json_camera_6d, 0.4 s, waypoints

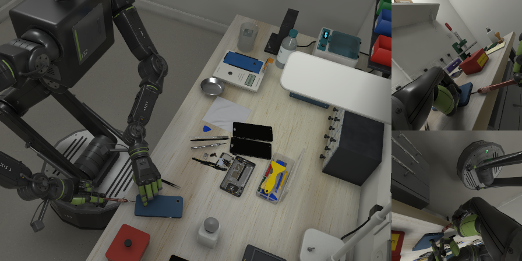R -290 212 1116, 92 17 36, -39 15 91, 0, tips 20 48 119, 21 60 127, 4 51 123, -9 40 66, -22 39 59. L -155 224 1120, 13 96 24, -33 -19 92, 0, tips 22 -44 80, 17 -48 124, 6 -43 74, -10 -40 66, -22 -39 60. Camera 1783, 9 -64 -77
{"right": {"position": [-0.290, 0.212, 1.116], "rotation": [-0.097, 0.974, -0.205, -0.386, 0.153, 0.910], "gripper": 0.000, "thumb": [0.020, 0.048, 0.119], "index": [0.021, 0.060, 0.127], "middle": [0.004, 0.051, 0.123], "ring": [-0.009, 0.040, 0.066], "little": [-0.022, 0.039, 0.059]}, "left": {"position": [-0.155, 0.224, 1.120], "rotation": [-0.935, 0.197, -0.295, -0.332, -0.191, 0.924], "gripper": 0.000, "thumb": [0.022, -0.044, 0.080], "index": [0.017, -0.048, 0.124], "middle": [0.006, -0.043, 0.074], "ring": [-0.010, -0.040, 0.066], "little": [-0.022, -0.039, 0.060]}}

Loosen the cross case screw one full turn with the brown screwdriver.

{"right": {"position": [-0.287, 0.212, 1.116], "rotation": [-0.075, 0.925, -0.373, -0.397, 0.316, 0.862], "gripper": 0.000, "thumb": [0.017, 0.060, 0.114], "index": [0.020, 0.047, 0.122], "middle": [0.005, 0.045, 0.120], "ring": [-0.010, 0.040, 0.066], "little": [-0.021, 0.039, 0.059]}, "left": {"position": [-0.156, 0.234, 1.137], "rotation": [-0.934, 0.203, -0.295, -0.337, -0.217, 0.916], "gripper": 0.000, "thumb": [0.022, -0.044, 0.080], "index": [0.023, -0.023, 0.111], "middle": [0.006, -0.044, 0.074], "ring": [-0.010, -0.040, 0.067], "little": [-0.022, -0.039, 0.060]}}
